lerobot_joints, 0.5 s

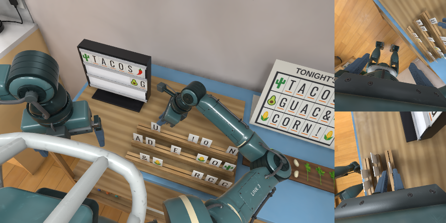R joints 55 64 -46 108 89 -80 -21, 472 -260 149, 23 39 -89, 85 -52 0, 16. L joints 131 15 -83 101 -48 98 -89, 289 -7 380, 0 0 -100, 0 -100 0, 110. Torso joints 419. Base. Camera 15 -125 832, 57 -19 -80, -24 -97 7
{"right_j1.pos": 55.0, "right_j2.pos": 63.6, "right_j3.pos": -46.2, "right_j4.pos": 108.2, "right_j5.pos": 88.9, "right_j6.pos": -80.4, "right_j7.pos": -20.8, "right_grip.pos": 15, "left_j1.pos": 130.7, "left_j2.pos": 14.8, "left_j3.pos": -83.4, "left_j4.pos": 100.5, "left_j5.pos": -47.8, "left_j6.pos": 97.6, "left_j7.pos": -88.8, "left_grip.pos": 100, "t1.pos": 418.5, "forward.pos": 0.0, "left.pos": 0.0, "turn_left.pos": 0.0}

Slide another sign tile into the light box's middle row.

{"right_j1.pos": 52.4, "right_j2.pos": 63.7, "right_j3.pos": -47.0, "right_j4.pos": 108.0, "right_j5.pos": 87.4, "right_j6.pos": -77.8, "right_j7.pos": -21.8, "right_grip.pos": 15, "left_j1.pos": 130.7, "left_j2.pos": 14.8, "left_j3.pos": -83.4, "left_j4.pos": 100.5, "left_j5.pos": -47.8, "left_j6.pos": 97.6, "left_j7.pos": -88.8, "left_grip.pos": 100, "t1.pos": 418.5, "forward.pos": 0.0, "left.pos": 0.0, "turn_left.pos": 0.0}
